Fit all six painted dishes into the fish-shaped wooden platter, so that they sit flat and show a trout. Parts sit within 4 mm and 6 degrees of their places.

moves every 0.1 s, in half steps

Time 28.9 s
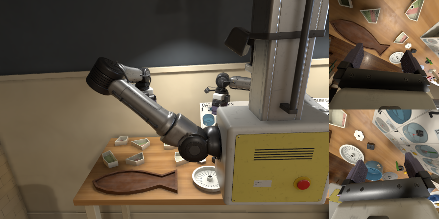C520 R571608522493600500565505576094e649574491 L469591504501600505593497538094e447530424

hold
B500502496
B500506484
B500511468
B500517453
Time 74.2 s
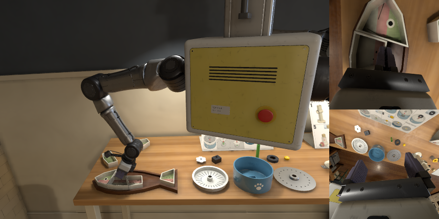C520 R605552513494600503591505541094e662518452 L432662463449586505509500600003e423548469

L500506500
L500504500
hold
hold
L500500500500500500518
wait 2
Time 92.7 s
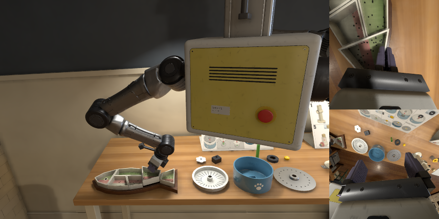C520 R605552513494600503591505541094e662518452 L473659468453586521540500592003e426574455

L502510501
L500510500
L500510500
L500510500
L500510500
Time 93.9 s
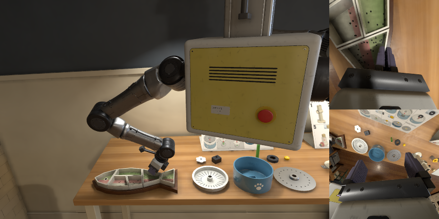C520 R605552513493600503591505541094e662518452 L473663469452586521540500592003e428578454

hold
hold
hold
hold
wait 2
L500480500
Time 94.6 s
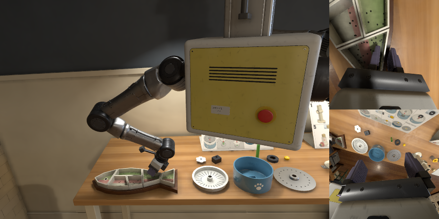C520 R605552513494600503591505541094e662518452 L473663469452586521540500592021e428578454

L500458500500500500540
L495438504500500500540
L488426512500500500540
L475418527500500500540
L465418540500500500540
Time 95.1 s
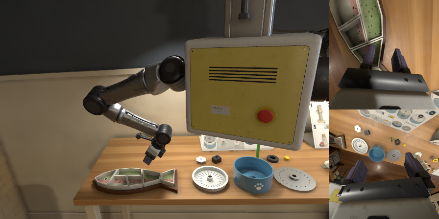C520 R605552513493600503591505541094e662518452 L469644472453586521540500592047e424562463

L463436543500500500540
L469460537500500500540
L479478525500498500533
L487488514
L494496506
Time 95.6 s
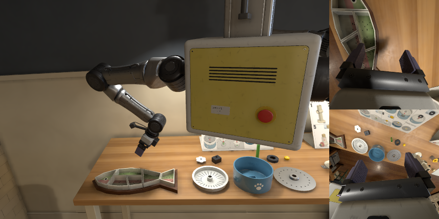C520 R605552513494600503591505541094e662518452 L463636480453586521539499592092e426540479

hold
hold
hold
hold
hold
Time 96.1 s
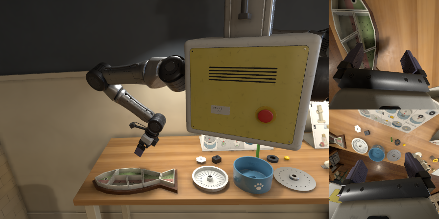C520 R605552513494600503591505541094e662518452 L463636480453586521539500592094e426540479

hold
hold
hold
hold
hold
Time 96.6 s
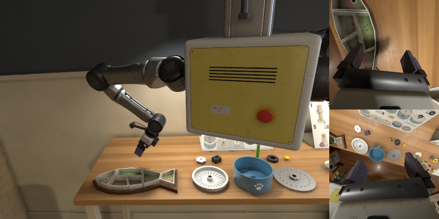C520 R605552513494600503591505541094e662518452 L463636480453586521539500592094e426540479

done
